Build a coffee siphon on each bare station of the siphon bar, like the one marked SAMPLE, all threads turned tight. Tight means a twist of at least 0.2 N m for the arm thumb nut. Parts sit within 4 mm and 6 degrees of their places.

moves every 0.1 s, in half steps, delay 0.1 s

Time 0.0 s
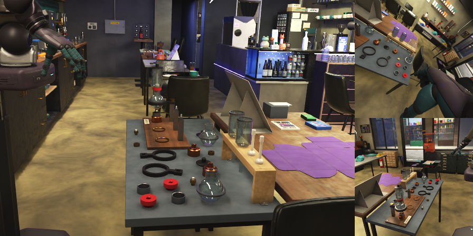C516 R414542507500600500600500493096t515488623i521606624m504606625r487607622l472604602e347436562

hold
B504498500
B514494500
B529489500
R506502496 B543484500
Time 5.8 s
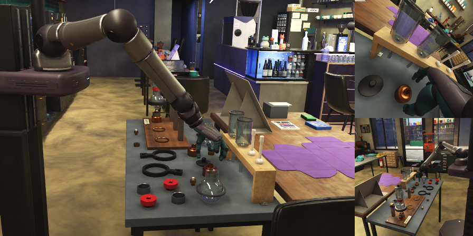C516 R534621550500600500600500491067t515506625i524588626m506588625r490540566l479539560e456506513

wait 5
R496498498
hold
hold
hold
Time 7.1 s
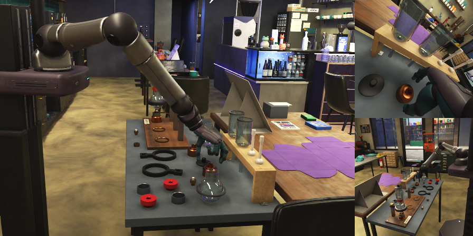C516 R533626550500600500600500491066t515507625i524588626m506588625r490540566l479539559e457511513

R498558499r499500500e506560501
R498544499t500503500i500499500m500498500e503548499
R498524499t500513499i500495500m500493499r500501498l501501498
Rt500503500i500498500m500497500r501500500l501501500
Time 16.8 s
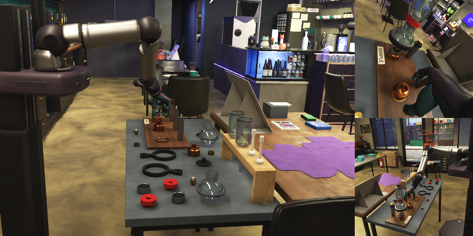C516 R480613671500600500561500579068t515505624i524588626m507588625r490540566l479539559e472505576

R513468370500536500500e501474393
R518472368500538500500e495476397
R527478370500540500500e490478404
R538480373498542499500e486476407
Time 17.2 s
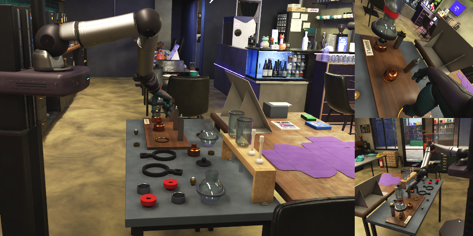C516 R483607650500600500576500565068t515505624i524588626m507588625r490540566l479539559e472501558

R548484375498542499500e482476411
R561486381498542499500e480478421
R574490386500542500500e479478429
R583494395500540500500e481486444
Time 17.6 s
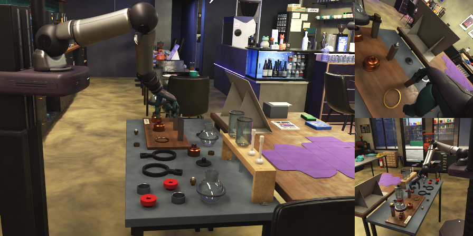C516 R492605630501600500589500545068t515505624i524588626m507588625r490540566l479539559e469497544

R593498403500540500500e485492454
R597506409500538500500e489502465
R599518414500536500500e496516474
R590540424500532500500e504536482
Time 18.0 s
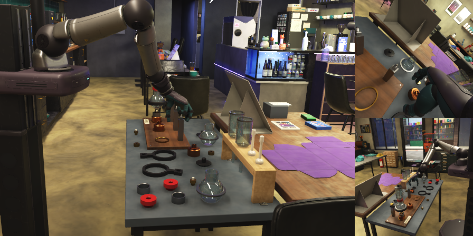C516 R507605614500600500597500524068t515505624i524588626m507588625r490540566l479539559e467497537

R576564437500528500500e512558492
R553578453500522500500e515568500
R530574472498514499500e514564504
R512556488
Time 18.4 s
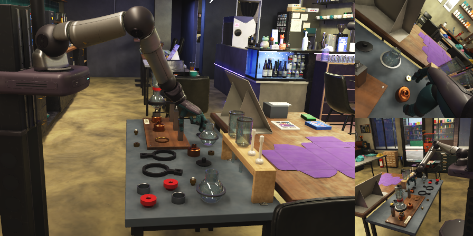C516 R520615603499600500600501509068t515505624i524588626m507588625r490540566l479539559e468507536

R502534496
R499516497
hold
hold
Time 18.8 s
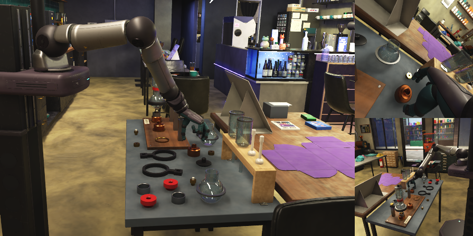C516 R521621603500600499600500507068t515505624i524588626m507588625r490540566l479539559e469510536

hold
R499518502
R501540503503500499500t500501500
R501562503t500506500i500498500m500497500r500500499
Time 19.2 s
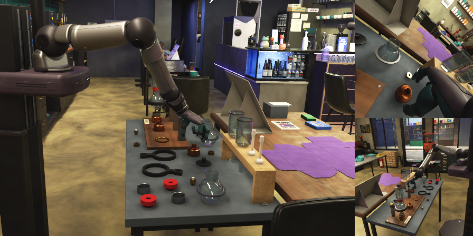C516 R521624603500600500600500507068t515505624i524588626m507588625r490540566l479539559e470512537

R499568502t500505500i500496500m500496500r500501500e508564508
R498560499t500506500i500497500
R498544499t501516499i499491500m499491499r500501498l500501498
R498526499t500504500i500498500m500498500r499500500l500501500
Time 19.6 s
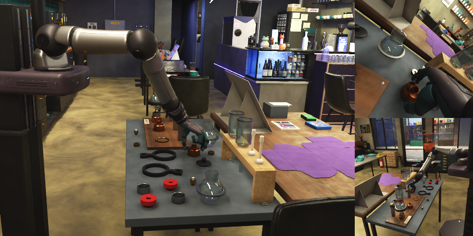C516 R521634603500600500600500507053t516515624i523583626m506583625r490541565l479539559e470521538

R498510499t499495500i500501500m500501500r500499501l500500501
Rt499493500
Rt499498500i500496500
Rt500500499
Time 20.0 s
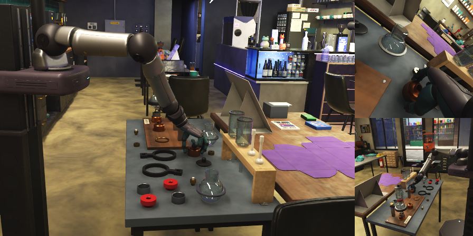C516 R521636603500600501600500507058t515510624i523582626m506583625r490540566l478539560e471523538

Rt500501500
Rt500506500m500497500
Rt501519498i500492499m500491499r500500498l501501498
Rt502530494i499486498m500485497r500500497
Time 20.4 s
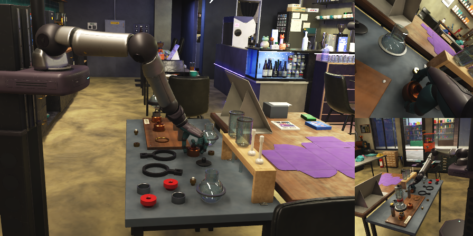C516 R521636603500600501600500507050t515515624i524579626m506581625r490540566l479539559e471523538

Rt502530493i499484497m499485497r500500497l501500497
Rt502531492i498482496m499483496r500500497l500500498
Rr500500497l500500498
Ri498483497r500500497l500500498
Rt503532492r500500497l501501498
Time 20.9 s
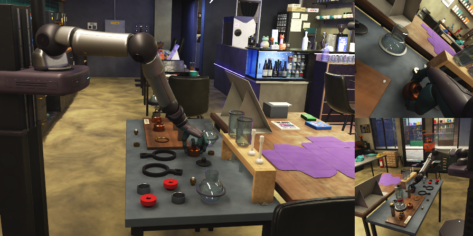C516 R521636603500600501600500507047t515516624i524577625m506580625r490540561l479540556e471523538

hold
Rr500501497l500501498
R498490499
R498478499
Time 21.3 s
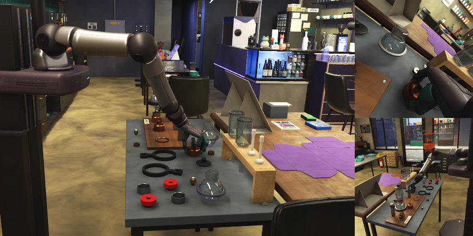C516 R521636603500600501600500507047t515516624i523577625m506580625r491540558l479541553e471522538

R484462502500496500500r499501499l500501498
R459452504500490500500e493462482
R424448508500482500500e488458468
R392450512500474500500r500502499e484462462
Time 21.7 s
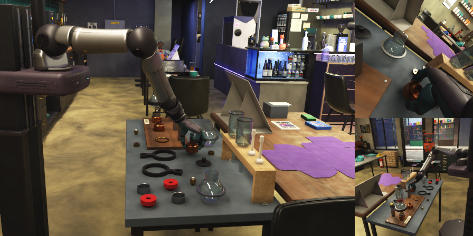C516 R516629604500600500599500511047t515516624i523577625m506580625r490541557l478542551e470517536

R375454526500468500500e487464470
R372464542500464500500e493476486
R385472572502462501500
R407480597502462501500
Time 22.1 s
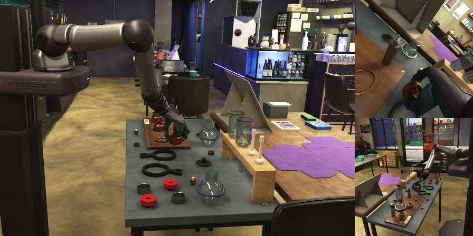C516 R496623610500600501595499530047t515516624i523577625m506579625r490543556l478542551e468512533

R431490616502464501500e525506578
R452500625500468500500e527516593
R466512612500476500500e523526587
R478524584500484500500
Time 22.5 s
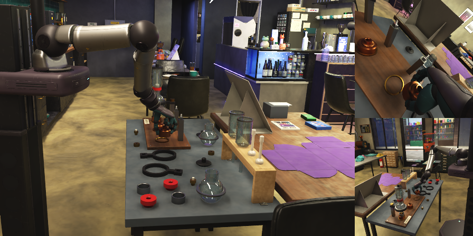C516 R487622630500600501588500548047t515516624i523577625m506579625r490543556l478542551e472514546

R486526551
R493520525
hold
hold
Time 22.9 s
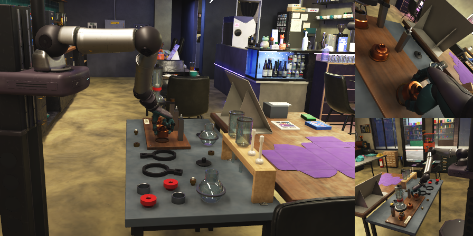C516 R485626637500600501586500551047t515516624i523577625m506579625r490543556l478542551e474518552

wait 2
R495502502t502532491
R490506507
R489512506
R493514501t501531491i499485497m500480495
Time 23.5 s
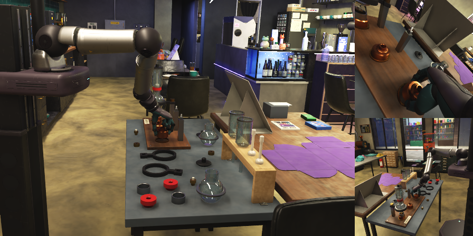C516 R484627638500600501586500551020t516533621i522566624m506571623r490543556l478542551e474519554

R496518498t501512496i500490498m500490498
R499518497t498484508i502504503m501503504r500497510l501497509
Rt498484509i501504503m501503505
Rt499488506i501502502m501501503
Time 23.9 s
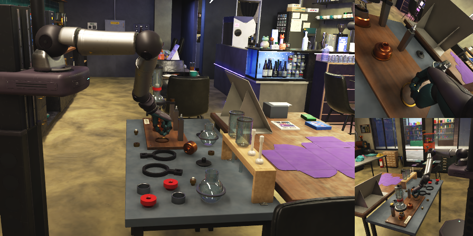C516 R484630638500600501586500551006t516541621i523561624m506563623r490540562l479539556e474522554

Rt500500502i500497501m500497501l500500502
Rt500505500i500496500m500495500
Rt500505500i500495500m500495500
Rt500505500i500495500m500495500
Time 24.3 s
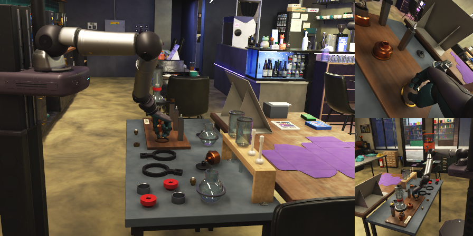C516 R484630638500600501586500551007t515537624i524559625m507560625r490540566l479539560e474522554

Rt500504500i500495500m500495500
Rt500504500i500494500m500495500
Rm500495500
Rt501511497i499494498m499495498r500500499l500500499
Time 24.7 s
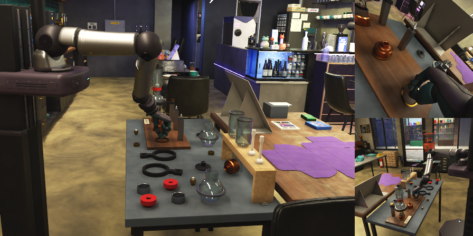C516 R484630638500600501586500551000t515542624i524553626m507553625r490540566l479539560e474522554

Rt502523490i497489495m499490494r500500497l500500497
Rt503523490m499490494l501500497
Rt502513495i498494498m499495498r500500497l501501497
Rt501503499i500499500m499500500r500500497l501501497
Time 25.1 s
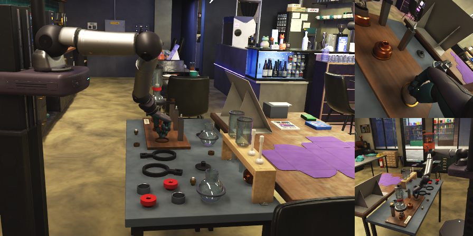C516 R484630638500600501586500551000t515546624i524551625m507551624r490540563l479539557e474522554

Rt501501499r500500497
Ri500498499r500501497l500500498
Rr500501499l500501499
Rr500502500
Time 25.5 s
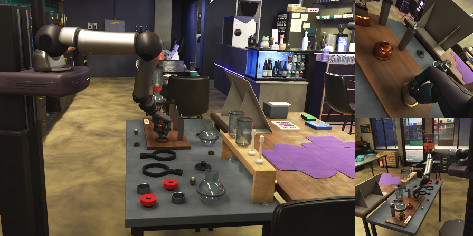C516 R484630638500600501586500551000t515544624i524552626m506552625r490540560l479540554e474522554

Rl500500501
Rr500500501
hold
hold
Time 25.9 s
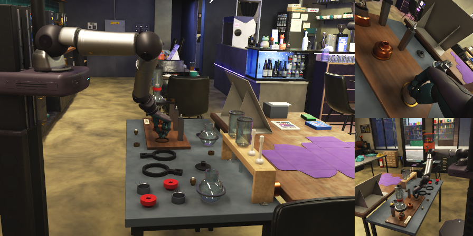C516 R484630638500600501586500551000t515544624i524552625m506552625r490541560l479540554e474522554

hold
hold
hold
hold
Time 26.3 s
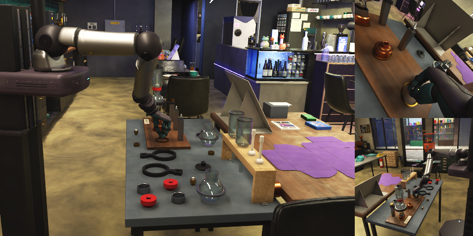C516 R484630638500600501586500551000t515544624i524552625m506552625r490541561l479540555e474522554

Rt501503499
R499490497t501501500i499500500m501501500l500500501
R499476497t500492501i501508501m501508501r500500502l500500502
R504466480500502500500t500482501i501515500m500513500r500499505l500500503
R513466451500504500500t500480500i500517500m500517500
R524474416500508500500l500500502e486468428
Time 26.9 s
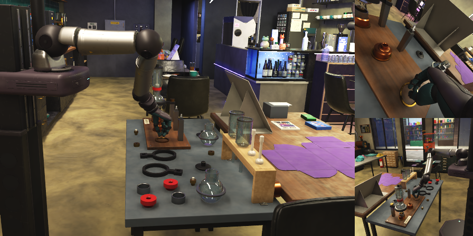C516 R484627637500600501586500550015t515532625i525562626m506562625r491540564l478540557e474518552

R531482389500510500500i499506500e478470405
R535488376500512500500e471470396
R538490368500512500500l501499501e465468400
R536492367500514500500e460470402
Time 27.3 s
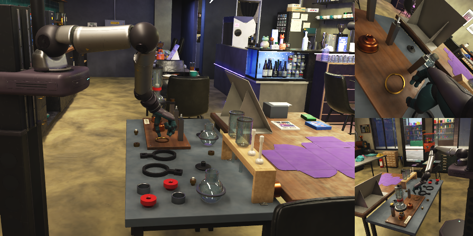C516 R490624619500600501589500545034t515523624i524571626m506571625r491540565l478540559e469513536

R539494366500514500500e457470409
R536494367500516500500e453472412
R538494368500516500500e451470417
R538494368500516500500e449474423
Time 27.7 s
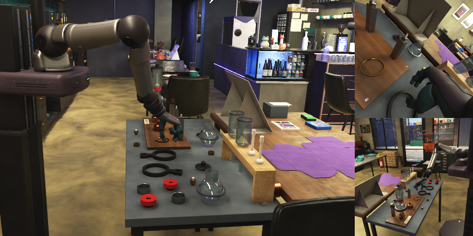C516 R496623597500600501593500538034t515522624i524571626m506571625r491540566l479539559e462508521

R538496368498516499500e448476429
R537496366498516499500
R536496367498516499500
R538494368500516500500
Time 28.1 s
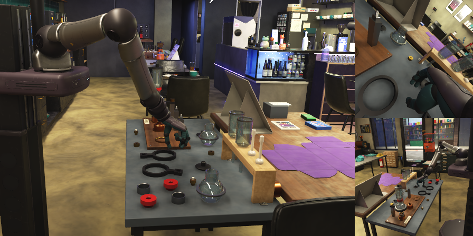C516 R503623575500600501596500529034t515522624i524571626m506571625r491540566l479539559e453504510

R538496368500514500500e456480457
R540496369500514500500e460482463
R538498368500514500500e462490466
R537502372500512500500e470492474
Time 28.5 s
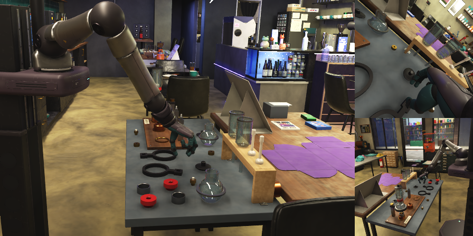C516 R509622553500600501598500521034t515522624i524571626m506571625r491540566l479539559e446501503

R535506376500510500500e474502475
R530512391498508499500
R524518416
R515520446
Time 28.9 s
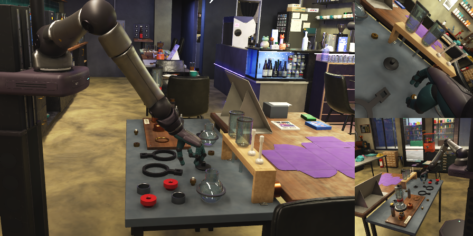C516 R515623533500600500599500515034t515522624i524571626m506571625r491540566l479539559e442501499

R508516471
R504508486
R500502496
hold
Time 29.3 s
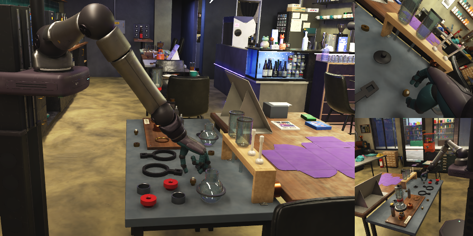C516 R517626528500600500599500515034t515522624i524571626m506571625r491540566l479539559e442504499

hold
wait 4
R498498504
hold
hold
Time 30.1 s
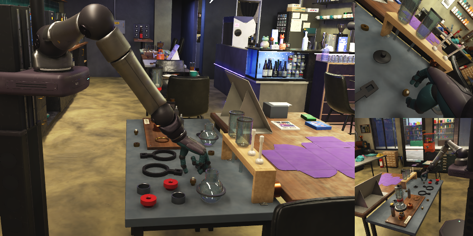C516 R517626528500600500599500515034t515522624i524571626m506571625r491540566l479539559e442504499

hold
hold
R499514502
R500528504i500498499
R500542504t500504500i499496499m500498500
